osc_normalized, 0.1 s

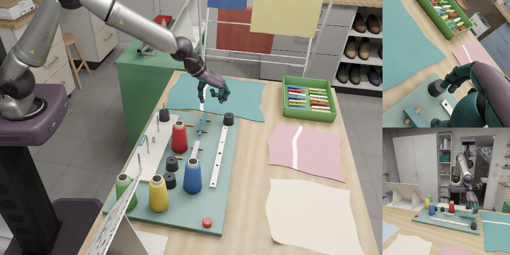R 690 101 1005, -1 -1 -100, 99 17 -1, 52, tips 15 14 124, 24 80 125, 6 80 126, -10 40 66, -22 39 59. Base. Camera 621 -857 1637, 0 78 -62, 100 1 1

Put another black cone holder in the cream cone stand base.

[0.087, -0.003, -0.047, 0.001, -0.002, -0.006, -0.07, 0.000, 0.000, 0.000, 0.000, 0.000, 0.000, 0.000, 0.000, 0.000, 0.000, 0.000, 0.000, 0.000, 0.000, 0.000, 0.000, 0.000, 0.000]
